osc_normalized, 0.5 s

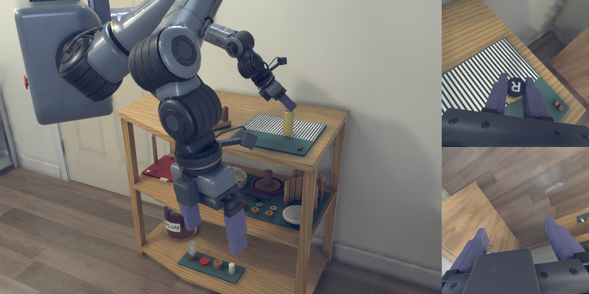R 151 -621 233, 13 -4 -99, -37 92 -9, 94. L 715 77 124, 69 -10 -72, -15 -99 0, 27. Base. Camera -54 -1152 659, 34 83 -44, 92 -39 -2

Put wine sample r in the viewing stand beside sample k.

[0.000, 0.000, 0.000, 0.000, 0.000, 0.000, -1.00, -0.027, 0.046, 0.215, 0.002, 0.002, 0.021, 0.99, 0.000, 0.000, 0.000]
